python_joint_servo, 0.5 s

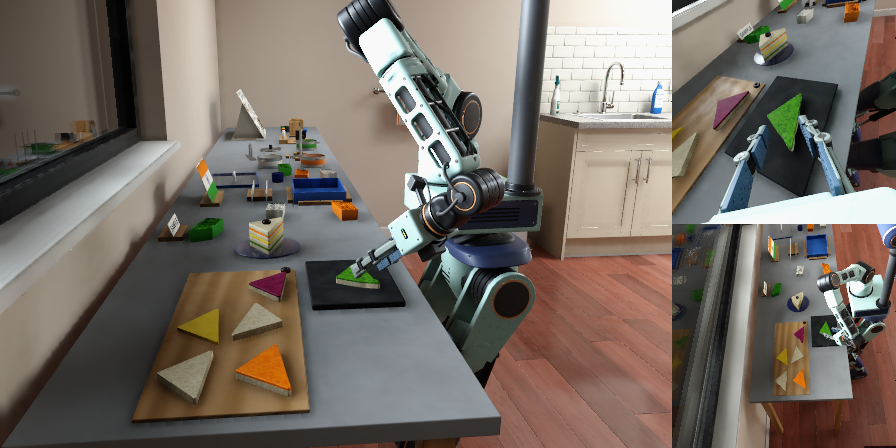R joints -39 56 46 116 -62 91 5, 250 233 901, 42 -65 -63, -84 -54 -1, 53. Torso joints 380. Base. Camera 477 1252 1270, -15 -95 -27, -99 15 0
arm.servo_j([-0.677, 0.977, 0.798, 2.021, -1.080, 1.589, 0.088])
arm.gripper.move(0.053)
torso.move(0.380)
base.move(0.000, 0.000, 0.000)

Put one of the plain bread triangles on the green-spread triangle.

arm.servo_j([-0.609, 0.782, 0.940, 2.016, -0.941, 1.714, -0.038])
